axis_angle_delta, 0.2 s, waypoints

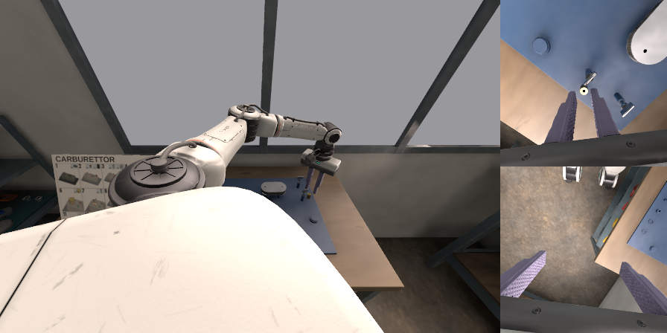R 441 5 423, 0 0 -100, 0 100 0, 128. L 521 470 70, 0 0 -100, -48 88 0, 25. Base. Head 70 38. Camera 100 81 587, 27 74 -61, 94 -34 0

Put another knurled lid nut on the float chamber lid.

left position: -0.1 0.0 -1.2
base: 0.0 0.0 0.0
head: -0.1 0.0
